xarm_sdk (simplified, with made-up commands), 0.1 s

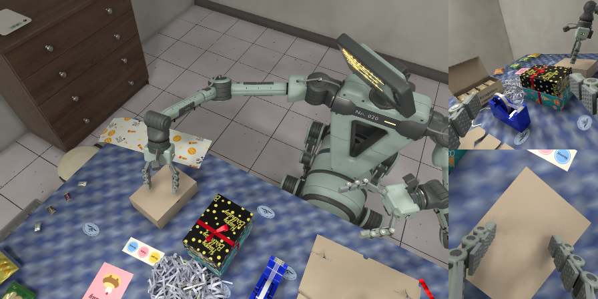R 616 -539 96, 32 11 -94, 31 -95 0, 76. L 510 5 252, 61 -79 -7, -79 -62 -1, 116. Camera 974 -117 972, -54 -28 -79, -47 88 1
right.set_servo_cartesian([615.5, -539.0, 95.7, -179.9, -20.0, 17.8])
right.set_gripper_position(557)
left.set_servo_cartesian([510.1, 5.1, 252.0, -175.1, -86.0, -56.9])
left.set_gripper_position(850)

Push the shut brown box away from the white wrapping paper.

right.set_servo_cartesian([616.1, -539.8, 89.7, -179.9, -20.0, 13.3])
left.set_servo_cartesian([510.0, 5.0, 252.0, -175.1, -86.0, -56.9])
